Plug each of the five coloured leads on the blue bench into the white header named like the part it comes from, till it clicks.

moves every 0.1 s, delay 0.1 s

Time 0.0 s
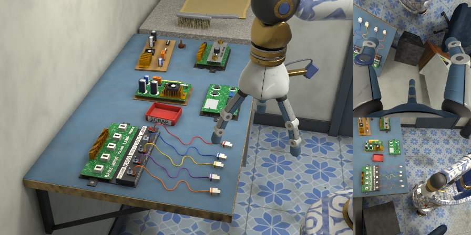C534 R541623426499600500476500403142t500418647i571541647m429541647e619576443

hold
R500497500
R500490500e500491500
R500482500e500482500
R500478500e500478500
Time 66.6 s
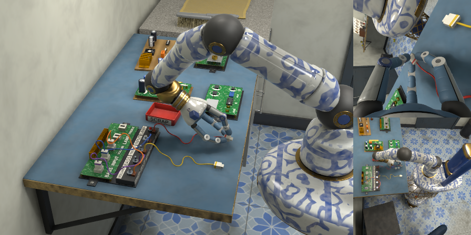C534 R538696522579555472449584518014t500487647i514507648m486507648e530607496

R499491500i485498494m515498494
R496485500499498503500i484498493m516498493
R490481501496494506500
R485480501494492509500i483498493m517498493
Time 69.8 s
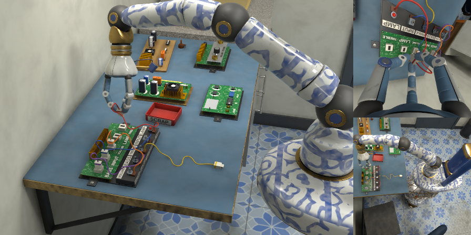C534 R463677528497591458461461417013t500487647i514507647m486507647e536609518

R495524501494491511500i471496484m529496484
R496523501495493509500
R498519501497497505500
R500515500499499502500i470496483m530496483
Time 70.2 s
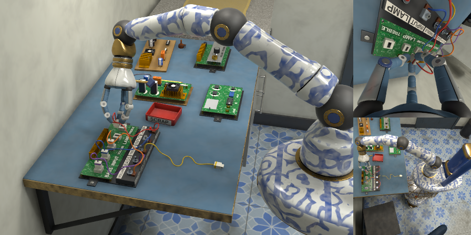C534 R460687528489586449480448417013t500487647i514507647m486507647e536614524

hold
R500501500
Ri469496483m531496483
Ri469496482m531496482
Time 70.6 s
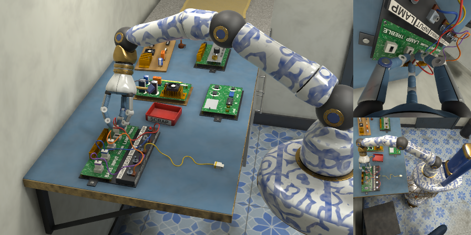C534 R459691528488585449482447417013t500487647i514507647m486507647e536616525

R500501500
R501503501499501500500i468496482m532495482
R501505501m532495481
R500504500i468496481
R500503500i467496481m533495481
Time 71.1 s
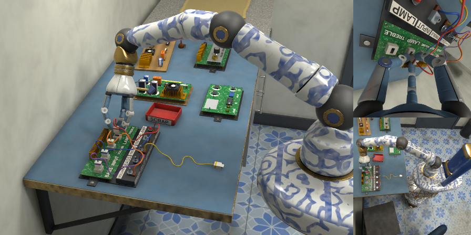C534 R460693529488584448481447418013t500487647i514507647m486507647e536616525

R500503500m533495480
R500503500i467495480
R500504500m534495480
R500505499i466495480m534494479
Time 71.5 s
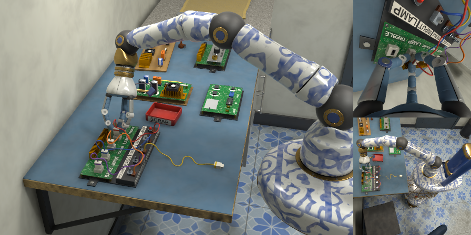C534 R460694529488584448481446418013t500487647i514507647m486507647e536617525

R500506499i466494479m534494479
R500506499
R499507498
R499508498i465494478m535493478
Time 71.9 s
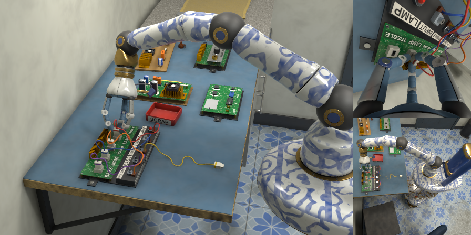C534 R460694529487584448481446418013t500487647i514508647m486508647e536617526

Ri465493478
Rm535493478
hold
Ri464493477m536493477
Rm536492477
R500508500i464492477
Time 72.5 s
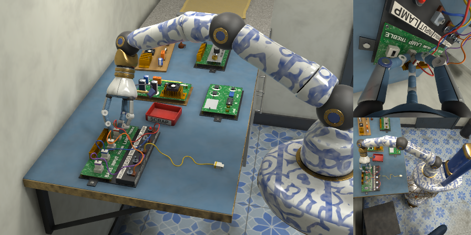C534 R460695528487584447482446418013t500487647i514508647m487508647e536617526

hold
Ri463492476m536492476
R499508498i463492476m537492476
R499508496
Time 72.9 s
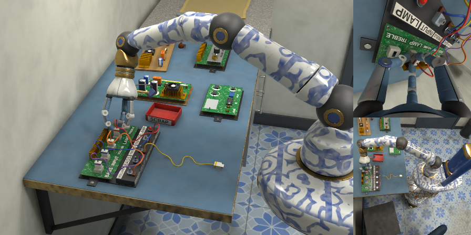C534 R460695529487584447482446418013t500487647i514508647m487508647e536618526

R499508495
hold
R499509498
R500509500
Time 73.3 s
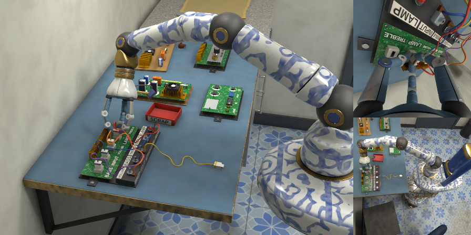C534 R460695528487584448482446418013t500487647i514508647m487508647e536617526

R500509502i463492475
hold
R500509498
R499509496
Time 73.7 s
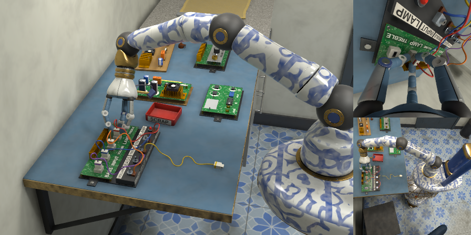C534 R460695529487584447482446418013t500487647i514508647m487508647e536618526

R499509495
hold
Ri463492476
R500507499m537492476
